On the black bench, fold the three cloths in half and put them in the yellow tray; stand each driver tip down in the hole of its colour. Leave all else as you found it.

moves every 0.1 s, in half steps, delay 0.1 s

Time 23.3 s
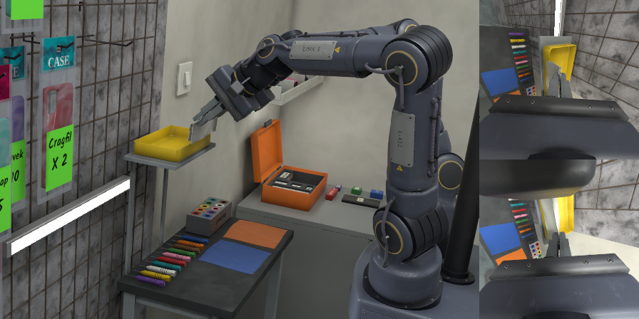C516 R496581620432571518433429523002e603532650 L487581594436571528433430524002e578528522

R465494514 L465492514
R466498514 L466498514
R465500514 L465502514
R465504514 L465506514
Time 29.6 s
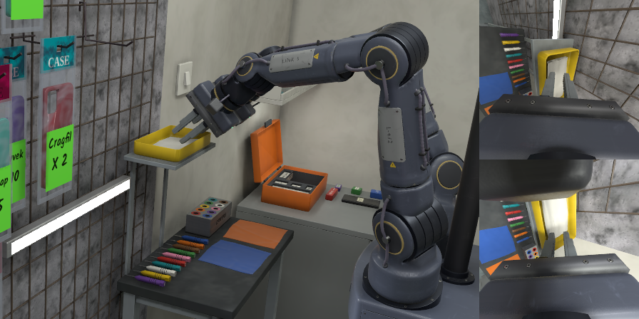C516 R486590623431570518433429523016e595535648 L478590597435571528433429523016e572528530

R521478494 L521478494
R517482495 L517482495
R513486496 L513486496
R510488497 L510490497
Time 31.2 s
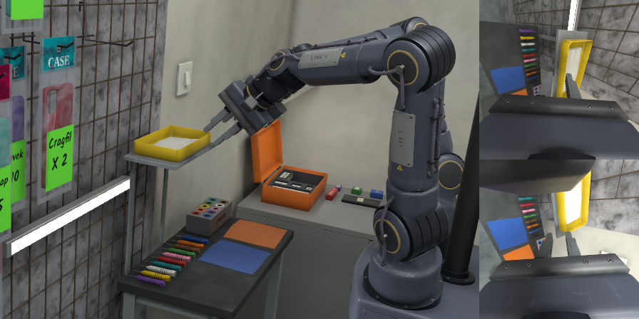C516 R505590623434573518431432524031e608530653 L496590597438574527430432524031e579528521

R535546528493502483506 L530548525493500483506
R527554530493502481500 L525554528493502481500
R527560530493502481507 L523560531493502481507e479496550
R527566528493502481500 L523566529493502481500
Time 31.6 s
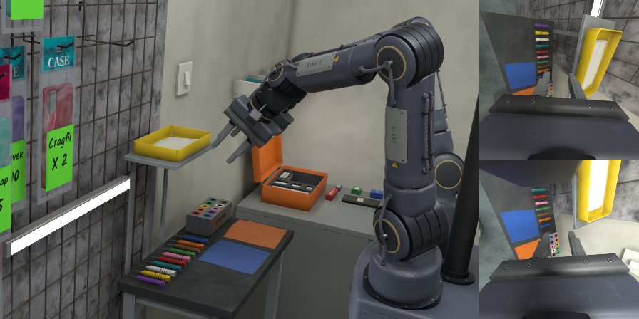C516 R512601630444582514423443528044e611530657 L502601602448582524423443527044e576527527

R525568528493502481506 L523568531493502483506
R525574528493502481500 L523572529493502481500
R523572529493502481506 L521572529493502481506
R522574527495502481500 L520574528495502481500
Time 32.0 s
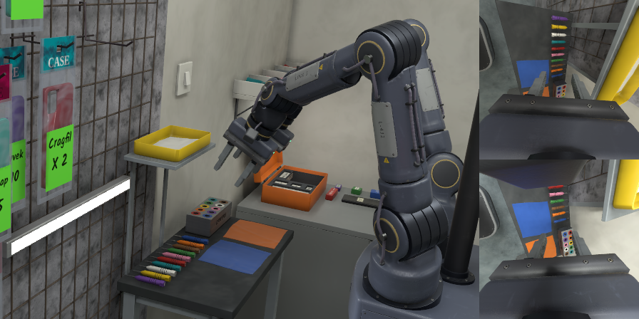C516 R517617636457589511416456532056e608532660 L506617609460590519416456531056e570527539

R518572526495502483504 L518574528495502483504
R517570522493502483500 L517570524493502483500
R517570522493500481500 L515568525493502481500
R513568523493500483500 L511568526493500483500
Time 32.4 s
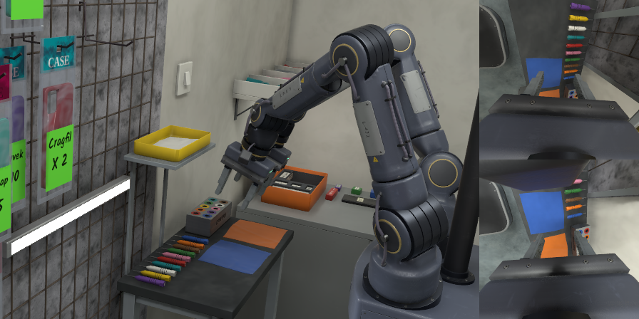C516 R520633642469595507412469535060e602536663 L510633615473595515411469534060e561531551

R509566524493500483500 L511566526493500483500
R507568525493500483500 L510568528495500483500
R504566522494500485500 L505566526496500485500
R503566518494500485500 L504568522494500485500
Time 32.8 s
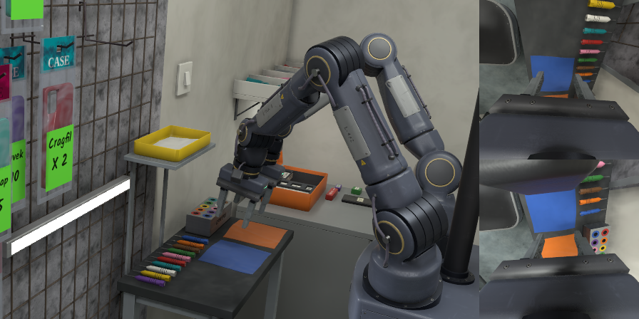C516 R522648647482598502408483536060e593543668 L511648621486598511408483535060e551539562

R504570515493500483500 L505570517493500483500
R503570512494500485500 L503570510494500485500
R502568506494500487500 L501568504496500487500
R500558500495500491500 L501558502498500492500
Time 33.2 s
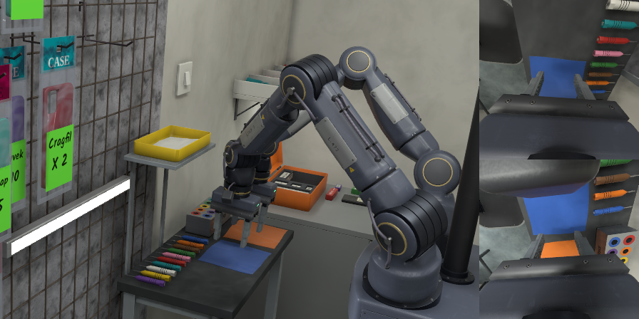C516 R522664651494600497407496537060e583553673 L512664625498600506407496536060e542549571

R500552500 L500550500498500494500
R502538499499500498500 L502536499
R501522498 L499524498
R501510498 L501512498500500500500
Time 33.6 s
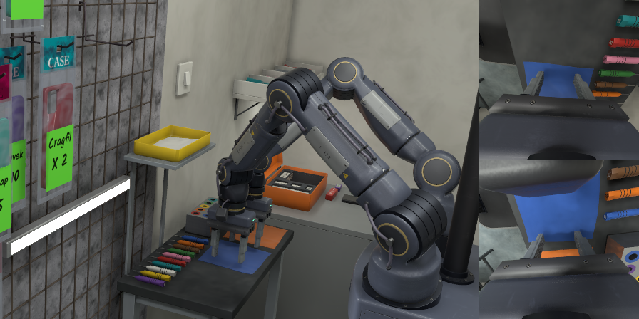C516 R522673651498600495407500537060e577561674 L511673625502600505407500536060e536557575

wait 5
L501498498
R499498498
hold
hold
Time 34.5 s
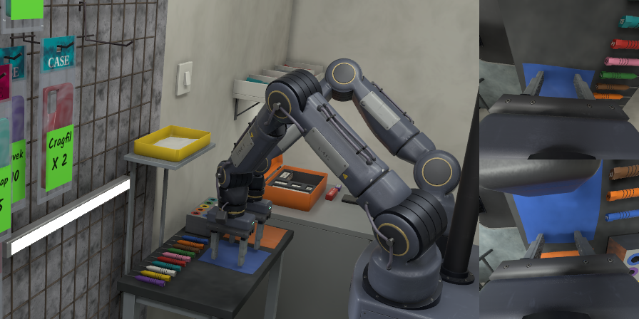C516 R522675651498600495407500537060e576562674 L511675625502600505407500536060e536558576

hold
R502502499 L500502500
R502508499 L500506500
R499512498 L502510499
R499512498499500498500 L502510499
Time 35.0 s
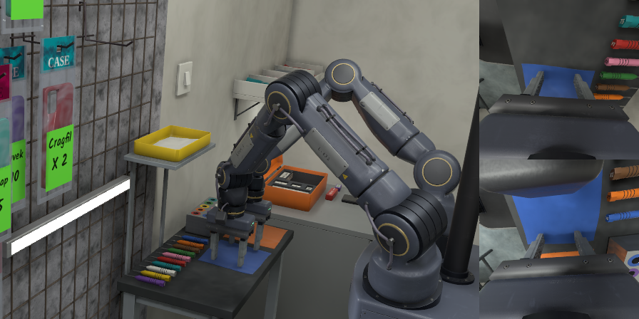C516 R522676651498600495407500537060e576562674 L511676625502600505407500536060e535559576

R501510498 L502508499
R502508499 L502506499
hold
R502506499
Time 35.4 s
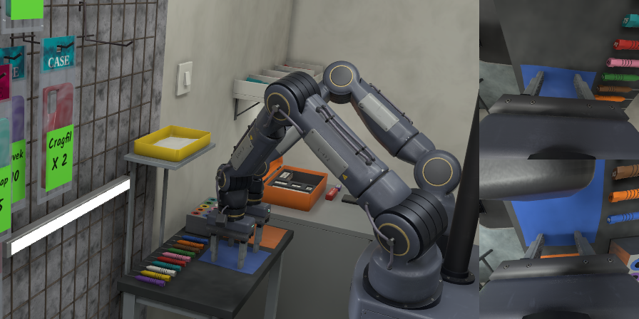C516 R521677650498600495407500537060e575564673 L511677625502600505407500536060e535560577

R502504499
R502504499500500500500 L502504499
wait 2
R502504499500500500495 L501504498502500499495
hold
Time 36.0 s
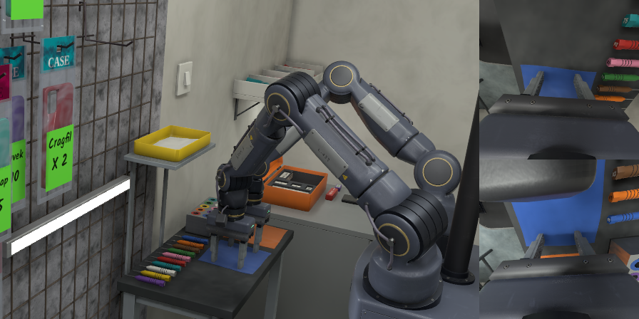C516 R521677650498600495407500537060e575564673 L511677625502600505407500536060e535560577

L502504499500500500500
hold
R502502499500500500497 L502502499500500500497
hold
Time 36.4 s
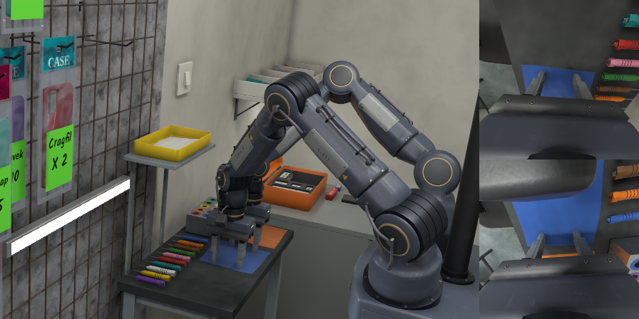C516 R521677650498600496407500537053e575564673 L511677625502600505407500536053e535560577

R502504499 L501504498
hold
R502504499498500501495 L501504498500500500495
hold
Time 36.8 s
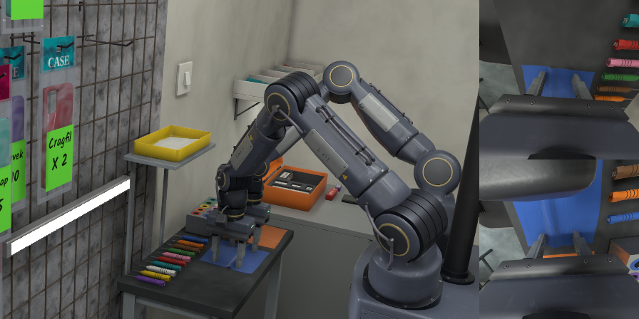C516 R521677650498600496407500537048e575564673 L511677625502600505407500536049e535560577

R504504499500500500500 L502504499500500500497
hold
R502504499500500500495 L501504498500500500496
hold
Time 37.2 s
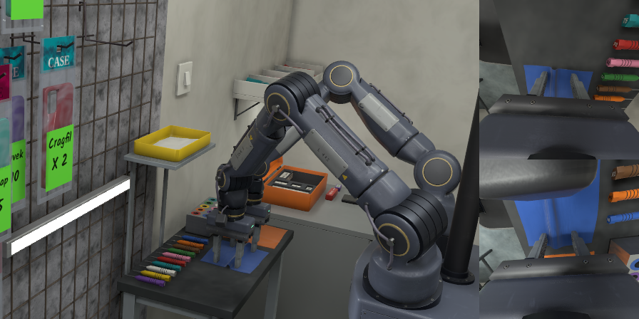C516 R521677650498600495407500537044e575564673 L511677625502600505407500536043e535560577

R502504499500500500497
hold
hold
hold
R503504497500500500495 L501504498500500500495
